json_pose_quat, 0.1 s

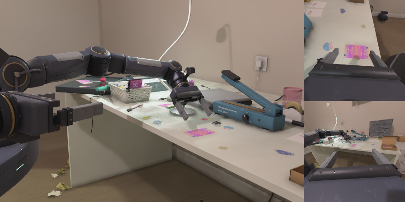R 401 -87 985, 37 93 -7, 93 -37 -2, 110. L 591 546 799, 52 -57 -63, -74 -67 0, 99. Camera 651 -592 1120, -19 95 -23, 98 20 0
{"right": {"position": [0.401, -0.087, 0.985], "rotation": [0.389, -0.609, -0.406, -0.559], "gripper": 0.110}, "left": {"position": [0.591, 0.546, 0.799], "rotation": [0.175, 0.826, -0.367, 0.390], "gripper": 0.099}}

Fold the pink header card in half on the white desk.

{"right": {"rotation": [0.389, -0.609, -0.406, -0.560]}, "left": {"position": [0.590, 0.545, 0.799]}}
